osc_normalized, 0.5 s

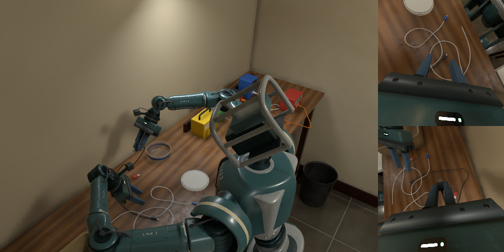R 566 -46 212, 10 67 -74, 99 -14 0, 15. L 434 118 127, -41 -49 -77, -77 64 -1, 44. Base. Camera -182 758 1087, 42 -70 -58, -85 -52 0

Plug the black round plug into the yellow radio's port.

[0.000, 0.000, 0.000, 0.000, 0.000, 0.000, 0.97, -0.055, -0.022, -0.325, -0.021, 0.034, -0.359, 0.20, 0.000, 0.000, 0.000]
